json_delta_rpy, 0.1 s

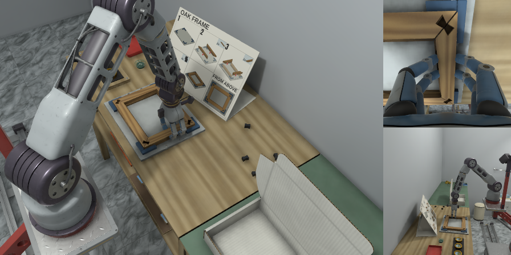R 669 200 855, 0 0 -100, 1 -100 0, 28, tips 19 -23 146, 18 22 146, -18 22 146, -18 -23 146. Base. Camera 276 -562 1884, 34 55 -76, 85 -52 1

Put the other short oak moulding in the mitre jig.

{"arm": {"position": {"x": 0.0, "y": 0.2, "z": 1.1}, "thumb": {"thumb_x": 0.0, "thumb_y": -2.6, "thumb_z": 1.0}, "index": {"index_x": 0.0, "index_y": 4.0, "index_z": 1.0}, "middle": {"middle_x": 0.0, "middle_y": 4.0, "middle_z": 1.0}, "ring": {"ring_x": 0.0, "ring_y": -4.3, "ring_z": 1.1}}}
